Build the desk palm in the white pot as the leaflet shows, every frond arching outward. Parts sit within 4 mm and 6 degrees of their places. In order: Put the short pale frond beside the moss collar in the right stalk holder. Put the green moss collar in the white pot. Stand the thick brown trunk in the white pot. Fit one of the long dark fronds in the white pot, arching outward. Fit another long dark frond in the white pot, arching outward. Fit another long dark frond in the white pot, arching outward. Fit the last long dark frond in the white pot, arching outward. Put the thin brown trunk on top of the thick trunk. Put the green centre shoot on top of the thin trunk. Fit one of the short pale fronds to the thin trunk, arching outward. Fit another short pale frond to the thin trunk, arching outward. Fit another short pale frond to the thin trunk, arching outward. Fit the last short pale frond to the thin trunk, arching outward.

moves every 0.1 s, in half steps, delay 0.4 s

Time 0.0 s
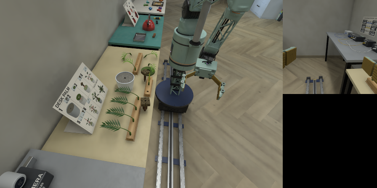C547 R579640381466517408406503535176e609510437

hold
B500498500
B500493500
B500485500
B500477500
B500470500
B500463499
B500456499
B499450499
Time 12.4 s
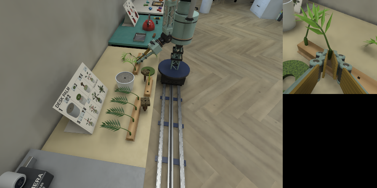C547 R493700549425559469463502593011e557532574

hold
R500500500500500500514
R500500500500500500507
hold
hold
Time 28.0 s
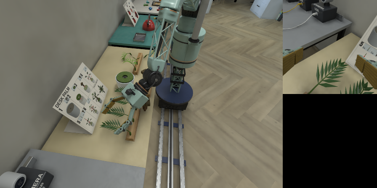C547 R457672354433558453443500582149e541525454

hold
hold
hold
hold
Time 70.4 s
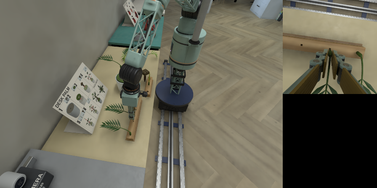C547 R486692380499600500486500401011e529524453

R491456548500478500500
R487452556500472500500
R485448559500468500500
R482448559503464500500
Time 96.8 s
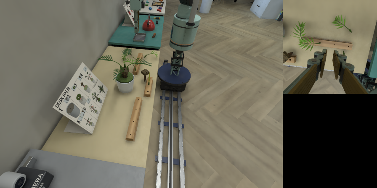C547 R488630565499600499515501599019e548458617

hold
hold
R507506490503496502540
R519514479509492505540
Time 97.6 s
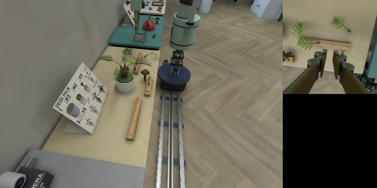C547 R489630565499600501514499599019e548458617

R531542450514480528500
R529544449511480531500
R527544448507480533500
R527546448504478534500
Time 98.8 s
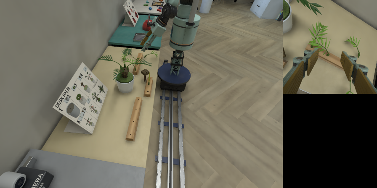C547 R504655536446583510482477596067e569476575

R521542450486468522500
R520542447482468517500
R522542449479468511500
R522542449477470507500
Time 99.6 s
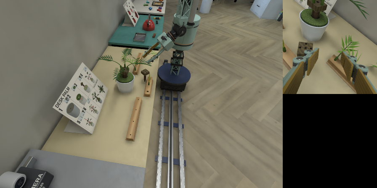C547 R512672515427563473452481586067e578500550

R510522470486490495500
R508518476491492495500
R505510484
R502504494
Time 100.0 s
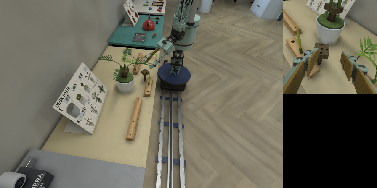C547 R516680506432559456441493581067e574511544

R500502500498498499500
hold
hold
R489508489500498500500
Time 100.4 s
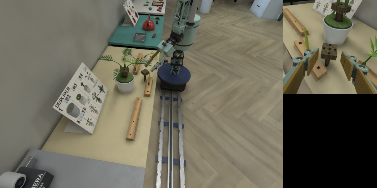C547 R518683501435558450438499579067e572516542

R477518477
R469528471
R470528474
R475520480
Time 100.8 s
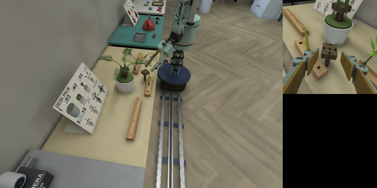C547 R518683501436558449438500578067e571516542

R483514487
R493508492
R495504496
R498502499
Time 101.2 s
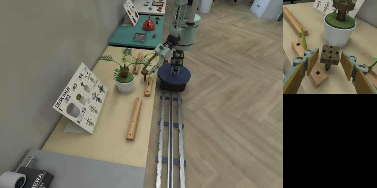C547 R512688496436558449438499578067e567521541

hold
R500500500500498500460
R500500500500500500460
R500500500500500500460
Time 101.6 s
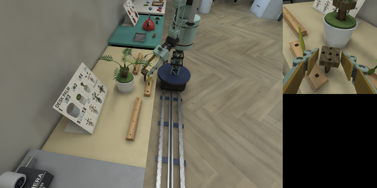C547 R510690494436558449437499578067e565523540

R501500498500500500460
R500500500500500500490
R500500500500500500490
R500498500500500500490
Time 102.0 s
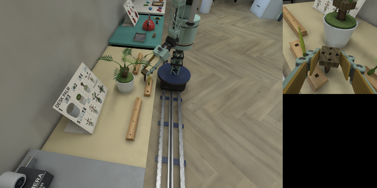C547 R510690494436558449437500578052e565523540

R500494500
R500488500
R500480500
R500472500
R500464500
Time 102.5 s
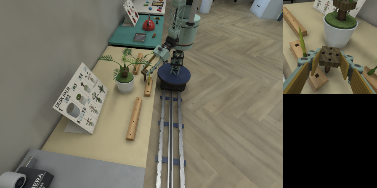C547 R510690494436558449437499578051e565523540

R500462500
R500474500
hold
hold
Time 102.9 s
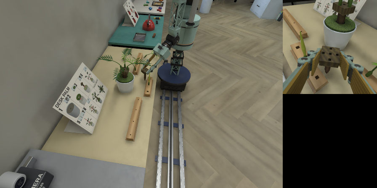C547 R510685494436558449437499578051e565519542

R500500500
R500496500
R500482500
R500464500
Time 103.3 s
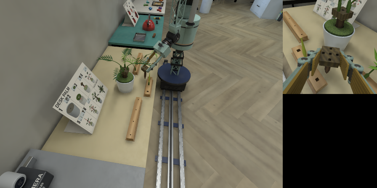C547 R510681494436558449437499578051e566514545

R500446500
R500434500
R500418500
R497404500
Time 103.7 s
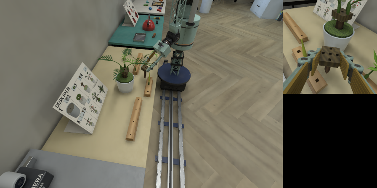C547 R510679494436557449437499578051e567513545

R488398496
R477396490
R462400484
R451406478498502499500
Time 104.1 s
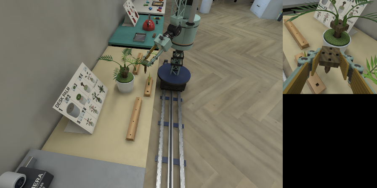C547 R510664494436557449437500578051e569501552

R438418470498502499500
R428428465500502500500
R417444457499502502500
R414462451499502502500
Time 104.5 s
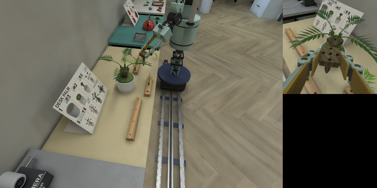C547 R505643492436558449437499578051e572483566

R415482447498502503500
R422496447
R432510450498502503500
R443522456
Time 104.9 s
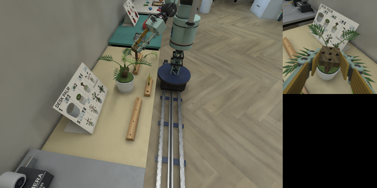C547 R489629484436559451439500579051e568476576

R460532467
R475540480
R489540491
R497534498
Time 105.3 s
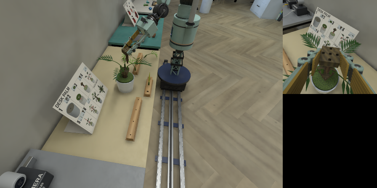C547 R473629474435559452440499580051e561481574

R502520501
R502508501
hold
hold
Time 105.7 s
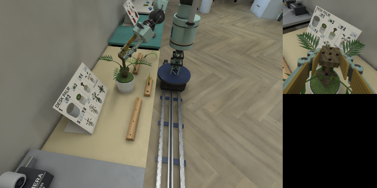C547 R469637470434558451440499580051e556489569

hold
hold
R502502501
R500504503
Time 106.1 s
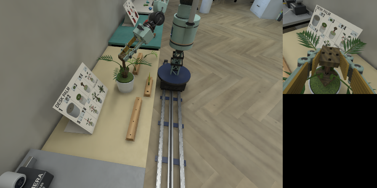C547 R469638470434558451440499580051e555490567

R500506503497500500500
R500508503
R500510500
R500510500
R500510500
R500510500
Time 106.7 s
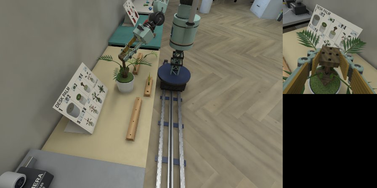C547 R469639471434557451440500580051e555491567

R500510500
R500510500
R502508501
R500510500
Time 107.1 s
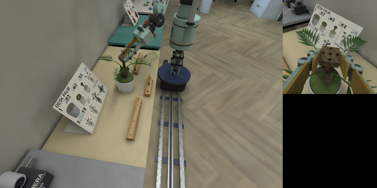C547 R469641471434557451440500580051e554492566

R500510500
R500510500
R500508500
hold
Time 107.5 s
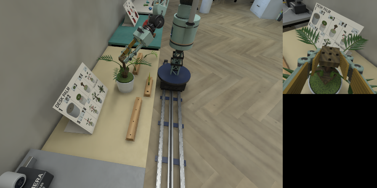C547 R469643471434557451440500580051e554494565

hold
R500504500500500500515
R500504500500500500510
hold
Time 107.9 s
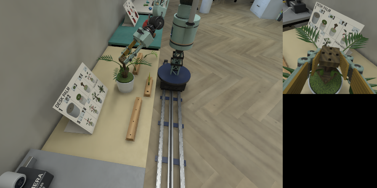C547 R469645471434557451440500580051e553495564

hold
hold
hold
R502498501
R506494505
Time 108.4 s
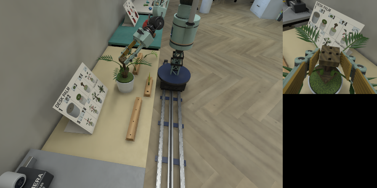C547 R469645471434557451440500580062e553495564

R514486511
R524480518
R532472524
R538468526
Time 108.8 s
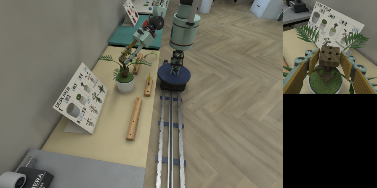C547 R469645471434557451440500580062e553495564

R533472526
R524478518
R513488510
hold
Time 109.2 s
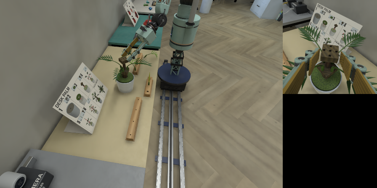C547 R474640475434557450440500580062e556490567

R502498501
hold
hold
R515492494500500500464
